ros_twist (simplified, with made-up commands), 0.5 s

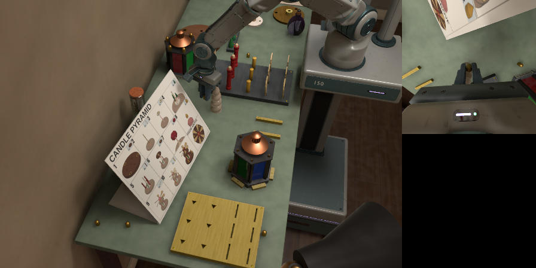R 280 -460 106, 0 0 -100, -39 -92 0, 14. Base. Camera 1329 -210 1145, -63 -16 -76, -24 97 0

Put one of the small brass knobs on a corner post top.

twist: {linear: {x: 0.095, y: 0.201, z: 0.069}, angular: {x: 0.00, y: 0.00, z: 0.17}}
gripper: {position: 0.000}
cmd_vel: {linear: {x: 0.000, y: 0.000}, angular: {z: 0.000}}
